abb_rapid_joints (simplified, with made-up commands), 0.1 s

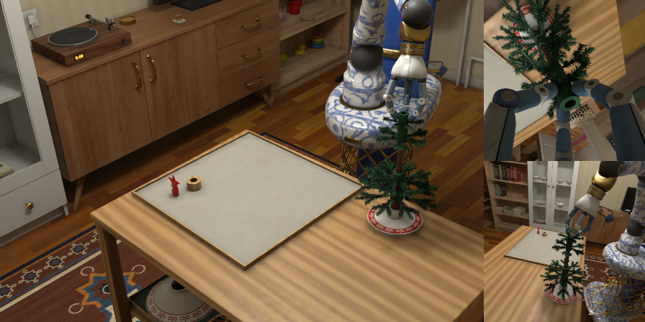R joints -29 17 8 81 -12 62 26, 520 300 332, 37 8 -92, 90 22 38, 22, tips 0 -18 145, 18 9 146, -18 8 146. Torso joints 462. Base. Camera 1951 726 1123, -71 -46 -53, -51 86 -5
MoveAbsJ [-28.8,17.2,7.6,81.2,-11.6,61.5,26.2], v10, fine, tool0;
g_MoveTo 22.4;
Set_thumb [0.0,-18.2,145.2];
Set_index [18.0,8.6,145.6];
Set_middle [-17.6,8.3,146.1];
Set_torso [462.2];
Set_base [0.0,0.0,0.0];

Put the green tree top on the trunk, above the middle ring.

MoveAbsJ [-28.8,17.3,7.5,83.2,-11.9,59.4,26.6], v80, fine, tool0;
g_MoveTo 7.7;
Set_thumb [0.0,-7.2,140.1];
Set_index [1.2,2.3,137.6];
Set_middle [-0.4,-0.5,137.1];
Set_base [-0.1,-0.1,0.0];
